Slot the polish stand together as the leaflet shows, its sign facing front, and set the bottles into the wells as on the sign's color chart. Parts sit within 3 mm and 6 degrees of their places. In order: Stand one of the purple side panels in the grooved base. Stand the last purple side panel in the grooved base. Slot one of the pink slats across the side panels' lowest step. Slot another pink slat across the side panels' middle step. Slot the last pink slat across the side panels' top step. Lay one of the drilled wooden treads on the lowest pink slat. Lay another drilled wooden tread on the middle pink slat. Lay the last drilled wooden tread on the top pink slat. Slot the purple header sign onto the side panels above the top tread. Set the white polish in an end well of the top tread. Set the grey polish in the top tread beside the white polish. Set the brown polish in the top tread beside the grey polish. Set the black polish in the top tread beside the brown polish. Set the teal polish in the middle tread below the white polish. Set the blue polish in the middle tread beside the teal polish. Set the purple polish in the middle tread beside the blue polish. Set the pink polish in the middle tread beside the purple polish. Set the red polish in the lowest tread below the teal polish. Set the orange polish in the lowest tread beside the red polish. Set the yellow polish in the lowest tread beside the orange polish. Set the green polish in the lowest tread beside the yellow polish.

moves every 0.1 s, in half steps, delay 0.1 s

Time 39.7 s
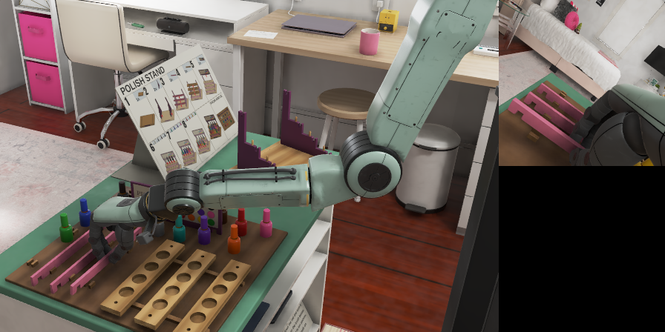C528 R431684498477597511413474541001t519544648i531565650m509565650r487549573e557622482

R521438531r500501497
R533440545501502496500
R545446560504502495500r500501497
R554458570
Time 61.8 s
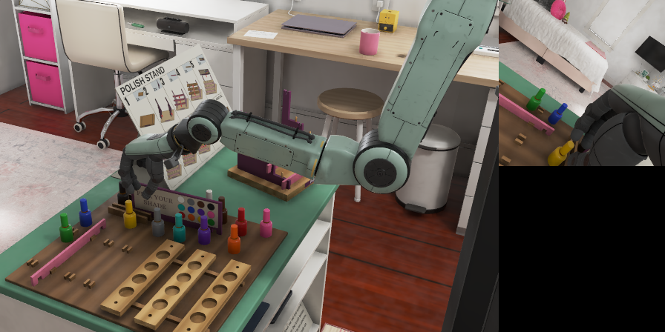C528 R441666529481597512414477546015t519539649i531573650m509573650r487548579e562623488

R416516443499496502500
R417520448501496504500
R421526453501496504500
R430532459499496502500
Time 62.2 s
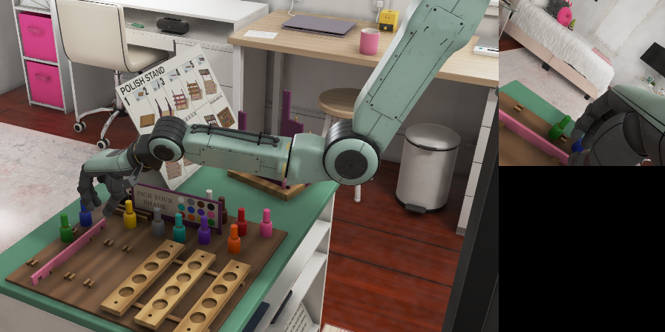C528 R419670515478597512413475543015t519539649i531573650m509573650r487548579e543616487

R447536471499496502500
R464540481
R481538489
R491532497
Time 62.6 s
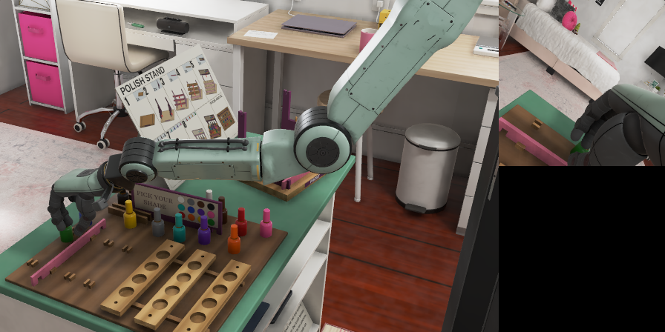C528 R408678508477597511412475541015t519539649i531573650m509573650r487548579e533611486

R497520503
R501508504499500502500
R501504503
hold
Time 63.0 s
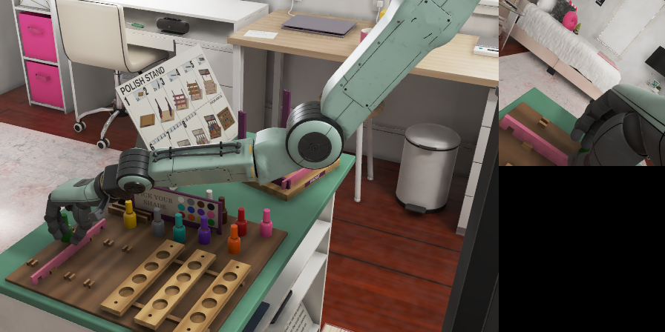C528 R408681508477597511413474541015t519539649i531573650m509573650r487548579e532610486

R500504500
R500514500
R499524502
R499530502
